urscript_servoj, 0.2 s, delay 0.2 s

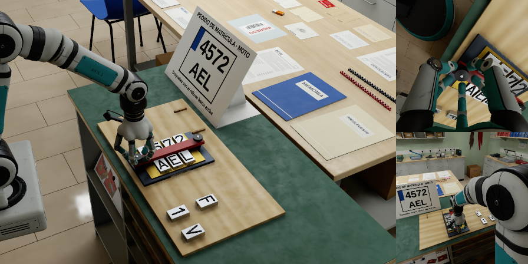R joints -11 9 124 0 48 22, 468 79 920, -1 0 -100, 98 -18 -1, 40, tips 0 -28 147, 27 -9 146, 17 23 146, -16 22 146, -27 -8 147. Torso joints 606. Base. Camera 199 -1145 1990, 28 73 -62, 94 -35 1
servoj([-0.1908, 0.1489, 2.1606, -0.0030, 0.8379, 0.3753])
rq_move(191)
set_thumb([0.000, -0.028, 0.147])
set_index([0.027, -0.009, 0.146])
set_middle([0.017, 0.023, 0.146])
set_ring([-0.016, 0.022, 0.146])
set_little([-0.027, -0.008, 0.147])
set_torso([0.606])
set_base([0.000, 0.000, 0.0000])

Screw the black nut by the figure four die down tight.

servoj([-0.1901, 0.1459, 2.1636, -0.0010, 0.8363, -0.4570])
set_thumb([0.000, -0.027, 0.146])
set_index([0.026, -0.008, 0.146])
set_middle([0.017, 0.022, 0.147])
set_ring([-0.016, 0.023, 0.146])
set_base([0.000, 0.000, -0.0002])
